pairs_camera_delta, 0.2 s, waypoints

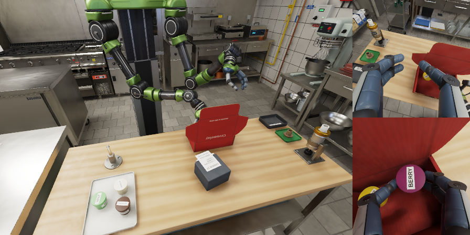R 148 95 891, -2 98 -20, -100 -1 3, 46, tips 0 -32 145, 12 33 147, -12 29 146. L 331 -160 842, 33 90 -28, -92 24 -31, 30, tips 0 24 146, 12 -23 146, -12 -23 146. Base. Camera 672, -1 -81 -58

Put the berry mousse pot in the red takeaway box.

R: position x=+1 y=+23 z=+17 rotation rx=+0.6 ry=+0.0 rz=-0.1 grip=-15 thumb thumb_x=+0 thumb_y=+6 thumb_z=-1 index index_x=+0 index_y=-7 index_z=-1 middle middle_x=+0 middle_y=-4 middle_z=-1 | L: position x=+0 y=+0 z=+0 rotation rx=+0.1 ry=+0.0 rz=-0.1 grip=+1 thumb thumb_x=+0 thumb_y=+0 thumb_z=+0 index index_x=+0 index_y=+0 index_z=+1 middle middle_x=+0 middle_y=+0 middle_z=+1 | base forward=+0 left=+0 turn_left=+0.0
